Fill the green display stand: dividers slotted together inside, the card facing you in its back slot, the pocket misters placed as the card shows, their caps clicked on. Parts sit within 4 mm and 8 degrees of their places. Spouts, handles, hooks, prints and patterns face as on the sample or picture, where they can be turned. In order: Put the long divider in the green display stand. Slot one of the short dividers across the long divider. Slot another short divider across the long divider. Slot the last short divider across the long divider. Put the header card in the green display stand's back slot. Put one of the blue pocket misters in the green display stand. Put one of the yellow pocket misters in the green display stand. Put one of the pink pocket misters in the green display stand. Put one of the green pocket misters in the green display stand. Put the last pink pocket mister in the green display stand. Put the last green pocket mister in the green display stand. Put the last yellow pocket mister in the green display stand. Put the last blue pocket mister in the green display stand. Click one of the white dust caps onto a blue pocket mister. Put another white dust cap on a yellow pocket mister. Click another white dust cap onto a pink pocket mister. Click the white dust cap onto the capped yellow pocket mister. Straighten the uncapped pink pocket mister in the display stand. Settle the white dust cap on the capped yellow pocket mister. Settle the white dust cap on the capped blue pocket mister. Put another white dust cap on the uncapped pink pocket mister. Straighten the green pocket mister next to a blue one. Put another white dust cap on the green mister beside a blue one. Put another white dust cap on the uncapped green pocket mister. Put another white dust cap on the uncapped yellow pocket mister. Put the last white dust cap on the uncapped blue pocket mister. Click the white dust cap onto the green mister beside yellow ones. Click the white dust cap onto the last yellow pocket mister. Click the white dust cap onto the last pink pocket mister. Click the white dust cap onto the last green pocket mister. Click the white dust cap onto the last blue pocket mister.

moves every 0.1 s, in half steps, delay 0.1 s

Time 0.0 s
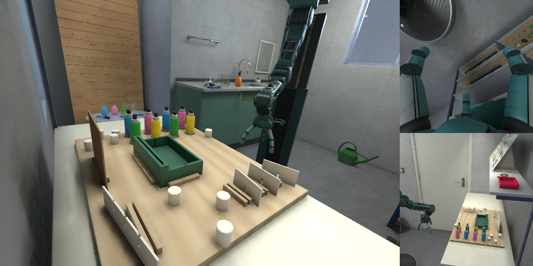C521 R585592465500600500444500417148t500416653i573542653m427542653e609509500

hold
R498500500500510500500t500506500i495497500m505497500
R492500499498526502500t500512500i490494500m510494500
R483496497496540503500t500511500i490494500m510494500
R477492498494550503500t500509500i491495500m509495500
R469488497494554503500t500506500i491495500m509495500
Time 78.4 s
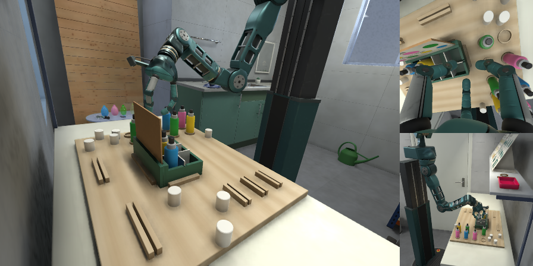C521 R468538395482597481521522595043t500470653i526515652m475515652e537516444

R462500591500514500500
R463502587500512502500
R466506580500510502500
R477514556500508500500
R487522530500506500500
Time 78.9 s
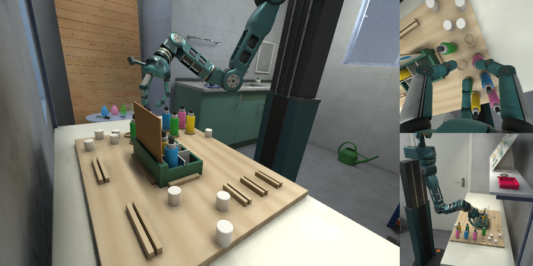C521 R458539420479596483533524591043t500470653i526515652m475515652e535516451

R496516513
R499506504
hold
R500500498
hold
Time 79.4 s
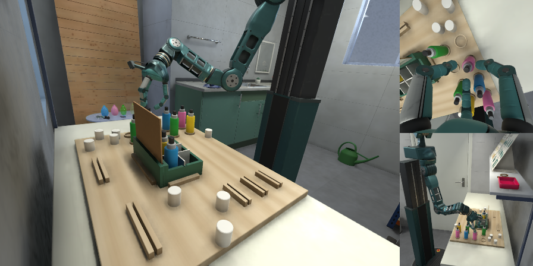C521 R456542424478596483535524590043t500470653i526515652m475515652e536516453

hold
R500512500
R502528500
R502542500
R500548500
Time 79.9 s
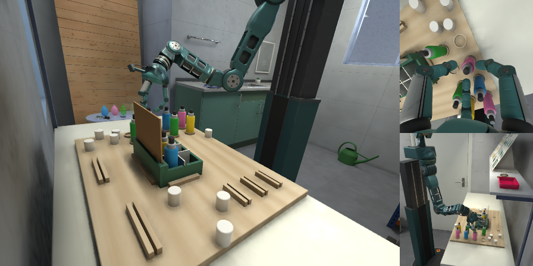C521 R456546424478596483535524591043t500470653i526515652m475515652e537517453

R500542500
R500530500
R500516500
hold
hold
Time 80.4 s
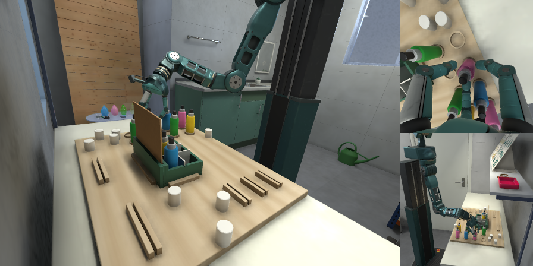C521 R456555424478596483535524591043t500470653i526515652m475515652e539518453

hold
R500502500t500505500i496498500m504498500
hold
Rt500505500i496498500
Rt500505500i496498500m504498500
Rt500505500i496498500m504498500
R500498500t500501500i499499500m499500500
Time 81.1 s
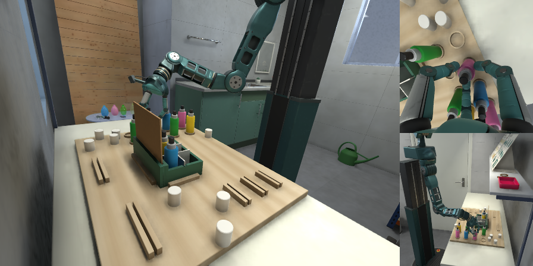C521 R456555424478596483535524591032t500477653i521512653m479512653e539518453

R500484500t500508496i490494495m509495495
R502466498t500516492i480489489m520489489
R505454483500496500500t500519491i477487487m523487487
R512450464502492500500t500514493i482490490m518490491
R521456440502488498500t500514494i482490491
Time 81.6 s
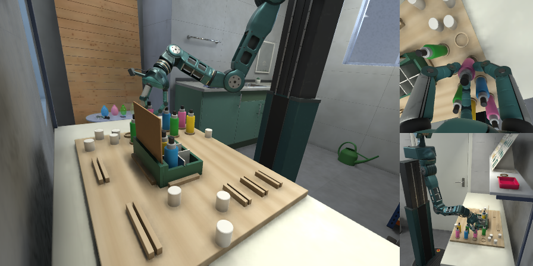C521 R457547421478596483533524591028t500479652i520512652m480512651e538517452

R528464421502486498500
R531474412502484498500
R530480410502482498500
R530482410502480498500
R532482412502480498500
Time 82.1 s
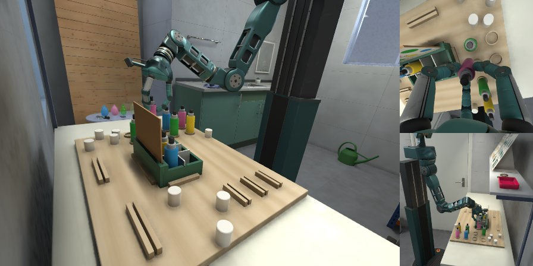C521 R466539397483597482518520596029t500479652i520512652m480512651e534515444

R531482412502482498500
R531486412500482498500
R531494412500484498500
R528504421500488498500
R520516446500492500500
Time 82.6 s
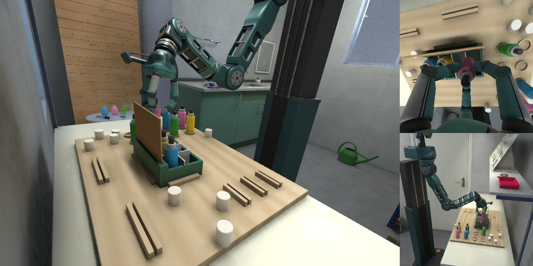C521 R474536373488598482503519598028t500479652i520512652m480511651e531512433

R510524474498494500500
R503518493
R500506500
hold
hold
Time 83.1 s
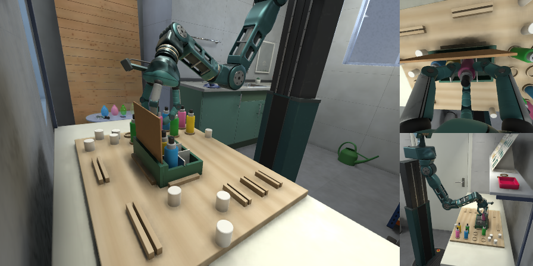C521 R475540369488597481501520598028t500479652i520512652m480511651e532512432

R500504498506500497500
R499510496512500496500
R499526496510500496500
R500544500
R500548502
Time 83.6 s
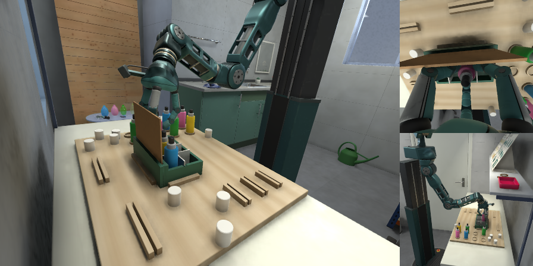C521 R475546369491599487501514599028t500479652i520512652m480511651e532511431

R500542502
R500530500
R500518500
hold
Ri481490491m518491492
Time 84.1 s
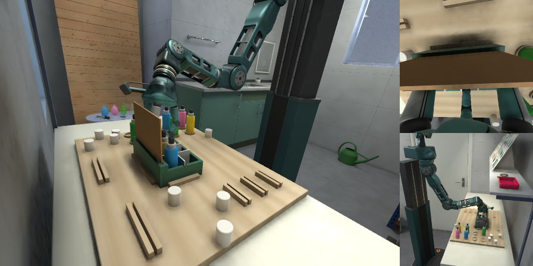C521 R475553369491599486501514599028t500479652i520512652m480511651e533512432

Ri481490491m518491492
Ri481490490m518491491
Rt500510496i485493493m514493494
R500502500t500504499i495497498m505498498
Rt500499500i501500500m499500500
Rt500499500m499501500
Rt500498500i501501500m499501500
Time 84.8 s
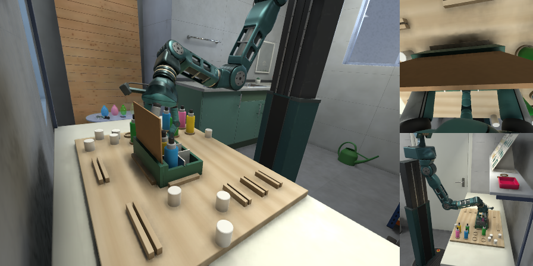C521 R475553369491599486501514599031t500477652i522512652m479512652e533512432

Rt500498500i502501500m498501500
R500498500t500495500i504502500m496502500
R500480500t500494500i504502500m496502500
R500456500t500493499i502501500
R496428503498500502500
R493408507496500503500t500497500
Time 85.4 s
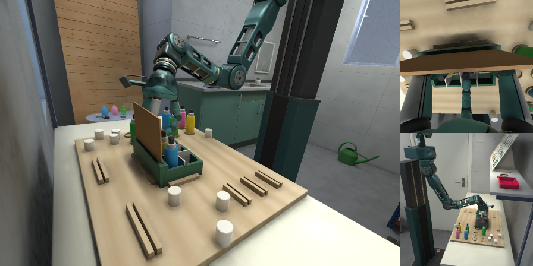C521 R476547369491599486501514599043t500469652i526515652m475515652e533512432

R486406516496500501500
R476416528496500501500t500501500
R463444546496500501500t500502500
R449472563496500501500t500502500
R441488572496500503500
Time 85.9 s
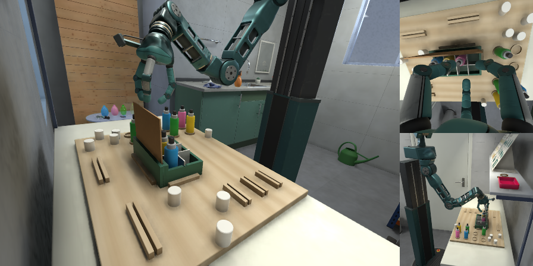C521 R469526377489598482501518598044t500469652i526515652m474515652e525508431

R435496577496500503500
R441506574496500501500
R447520563496500503500
R463550544496500503500
R478574528496500503500
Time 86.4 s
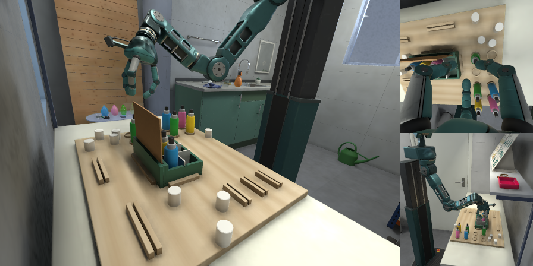C521 R453528396487597478500522597043t500470652i526515652m474515652e517506441

R490572514
R497552505
R500528500
hold
hold
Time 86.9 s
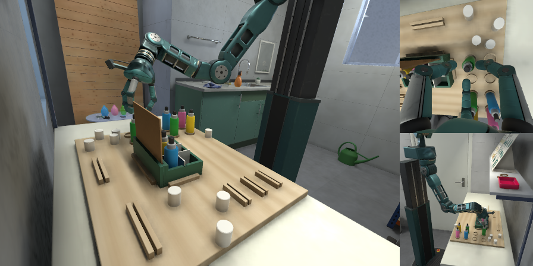C521 R451542399486596477500524597043t500470652i526515652m474515652e521509444

hold
hold
R500512500
R500528500
R500540500
R500546500
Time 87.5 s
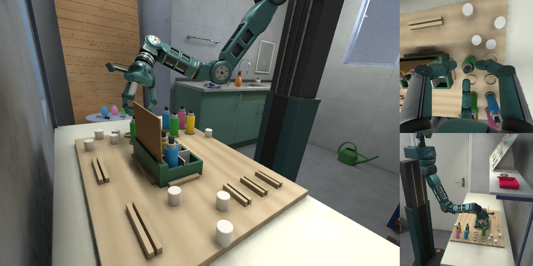C521 R451545399486596477500523597043t500470652i526515652m474515652e522509444

R500542500
R500532500
R500516500
R500504500
hold
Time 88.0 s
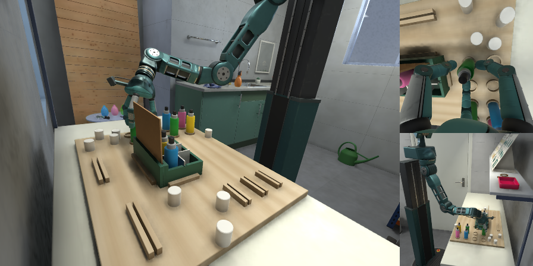C521 R451554399486596477500523597043t500470652i526515652m474515652e523510444

hold
R500502500t500504500i496498500m503498500
hold
Rt500504500i496498500m503498500
Rt500504500i496498500m503498500
Rt500504500i496498500m503498500
R500498500t500504500i496498500m503498500
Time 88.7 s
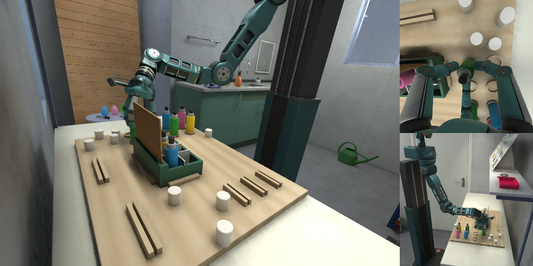C521 R451555399486596477500523597033t500475652i521512652m478513652e523510444

R500482500t500502499i496498498m504498498
R502462500t500510495i486492492m514492493
R503438495t500518491i477487486m523487487
R509420491t500520490i475486484m526485485
R517418481502500498500t500519491
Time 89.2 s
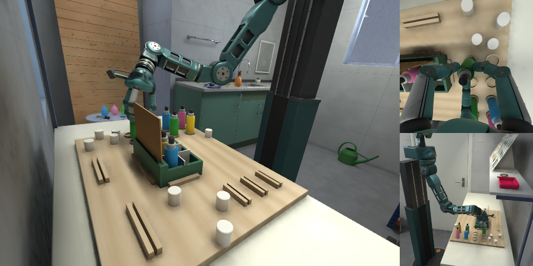C521 R452545398486596477500523597029t500478651i519511651m480512651e522509444

R526428470504500497500i476486485
R536446458504500497500
R544462448
R550480443502500498500
R550500445504500497500
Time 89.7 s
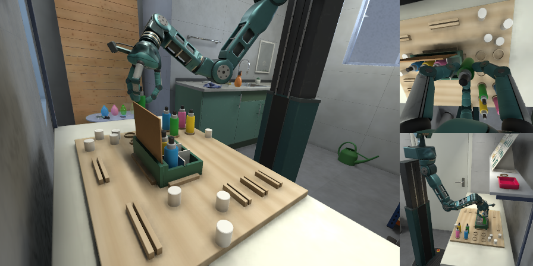C521 R461529388487597479501521598028t500478651i518511651m480512651e523509437

R539526455
R526546470
R514550484
R505542495500500498500
R500522500
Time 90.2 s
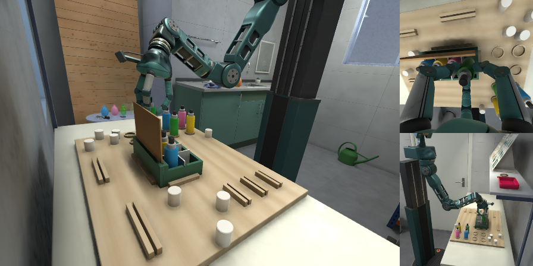C521 R469537379488597481501520598028t500478651i518511651m480512651e529511435

R500506502500500500500
R500500500
hold
R500502500
R500516500
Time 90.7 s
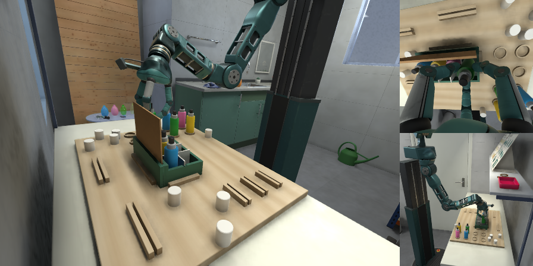C521 R469540379489597481501519598028t500478651i518511651m480512651e529512436

R500534500502500498500
R500548500
R498554500
R500542500
R500526500
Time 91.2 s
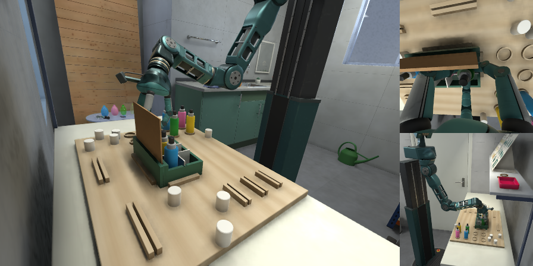C521 R469551379490598482501519598028t500478651i518511651m480512651e531513437

hold
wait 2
R500500500
Rt500514494i481490490m519489490
Rt500505498i493496497m507496497
R500502500t500499500i501500500m499500500
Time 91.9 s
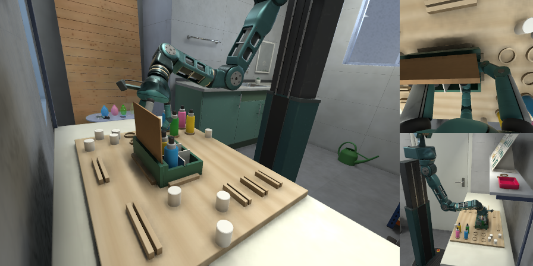C521 R469553379490598482501519598029t500477651i519511651m479512652e532513437

Rt500499500
Rt500498500i501501500m499501500
Rt500498500i501501500m498501500
R500498500t500497500i502501500m498501500
R500482500t500498500
R500464502i503502500m499501500
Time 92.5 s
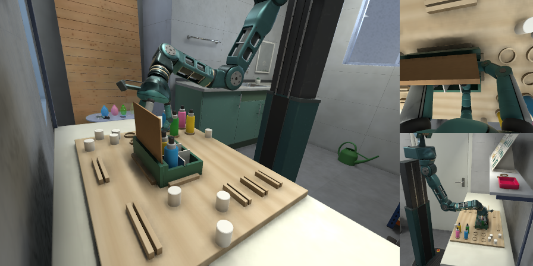C521 R469553379490598482501519598035t500474651i521512652m477513652e532513437

R504448510500504498500t500499500m499501500
R505440521502510498500i503502500
R512450547503516495500t500498501i502501501m499501501
R519470570503518495500
R524488587503522495500
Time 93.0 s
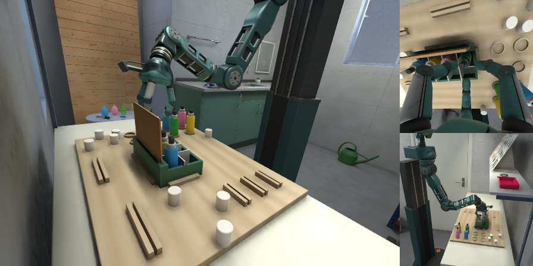C521 R470540384490598483508518598040t500472652i525514652m475514652e531513438

R525498595505526493500
R526500597505526493500
R526500597505526495500
R526500597507528495500
R525500595507528495500
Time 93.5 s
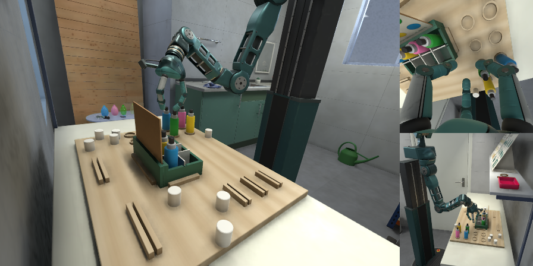C521 R478538412491599489534513593042t500471652i526515653m475515653e544519450

R525502595505526495500
R526502597506526497500
R523502596506522497500
R522508588506518497500
R516518560506514497500
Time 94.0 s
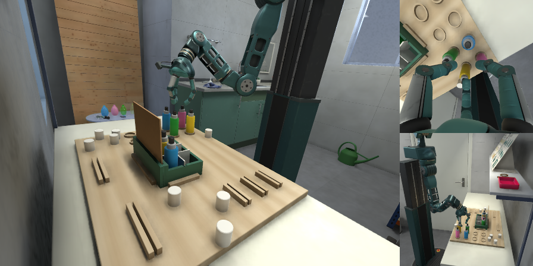C521 R485539439493600495556508583042t500471652i526515653m475515653e554521455

R507524533504508499500
R502516512
R500506502
hold
hold
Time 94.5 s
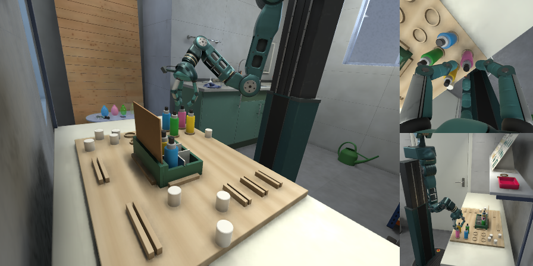C521 R487543445493600497560506580042t500471652i526515653m475515653e557521455

R500512500
R500526500
R500540500
R500548500
R500544500
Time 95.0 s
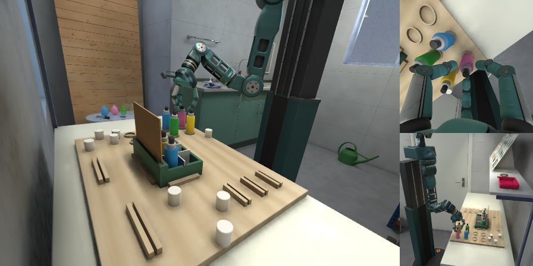C521 R487551445493600497560506580042t500471652i526515653m475515653e561521454

R500532500
R500516500
hold
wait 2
R500500500t500505500i495497500m505497500
R500502500
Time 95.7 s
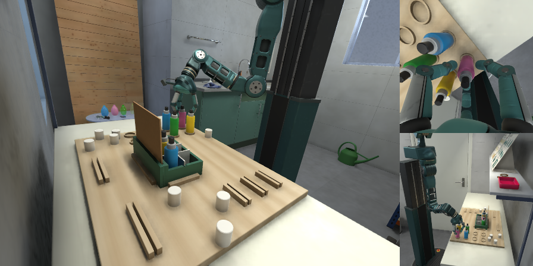C521 R487555445493600497560506580042t500471652i526515653m475515653e563521454

Rt500505500i495497500m505497500
Rt500505500i495497500m505497500
Rt500505500i495497500m501499500
R500496500t500504498i494496497m507496497
R500480500t500512494i484491491m517490491
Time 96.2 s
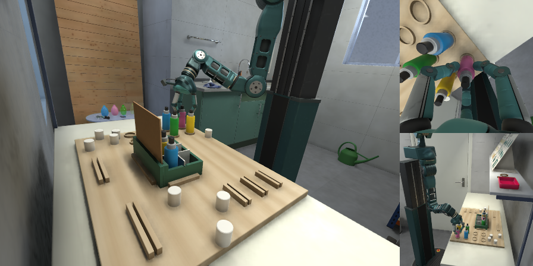C521 R487555445493600497560506580031t500477653i520512654m479512654e563521454

R500458498t500515492i480489488m521488488
R499430494500496498500
R502410486500494498500t500514494
R505406467500492500500i480489489m521488489
R506416446502490500500t500516492i478487487m523486486
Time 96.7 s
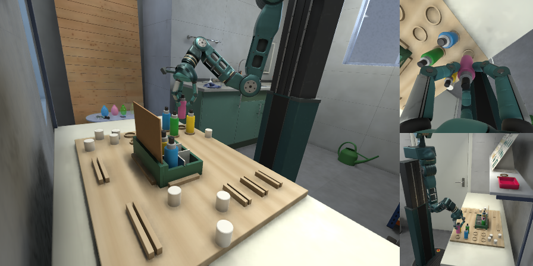C521 R487541444493600497558506581028t500478652i519511652m480511652e556521455

R508438424502488498500t500519491i475486485m526485484
R511460407500486498500t500520490i474485484m527485483
R514484400500486498500
R514498398500488498500t500517492i477487486m524486486
R514508397498488500500t500518492i475486485m526485485
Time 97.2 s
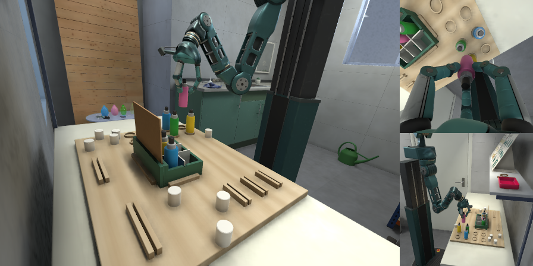C521 R490526420495600498547504588027t500478651i519511652m481511652e544518448

R514510397498486500500t500519491i474486484m527485484
R514512397498486500500
R512512397498486500500
R512512399500486498500
R514512398500486498500
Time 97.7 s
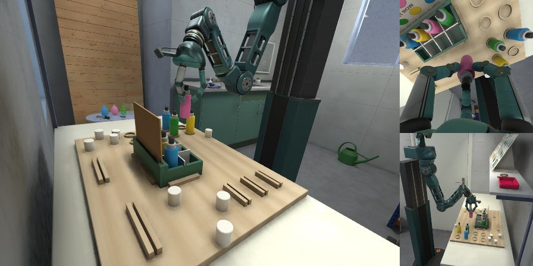C521 R493529394495600497537505593027t500478652i519511652m481511652e542517439

R514512398498488500500
R512514399498488500500
R513522401498490500500
R512530409498492500500
R506534438498494500500
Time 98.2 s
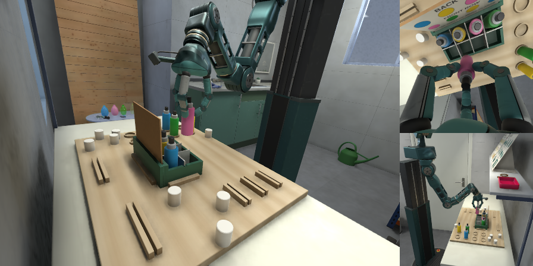C521 R497533366496600497526504597027t500478652i519511652m481511652e540513426

R501534469498496500500
R501524492
hold
hold
hold
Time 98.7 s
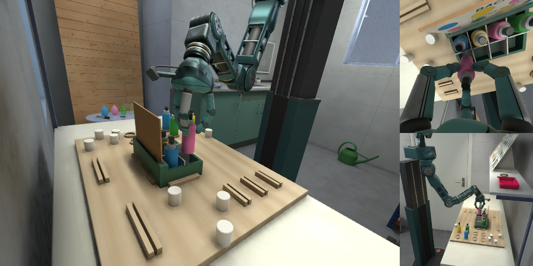C521 R498540357496600496523504597027t500478652i519511652m481511652e540512423

R498516498498500502500
R498536498
R500550502
R500554502
R500544502
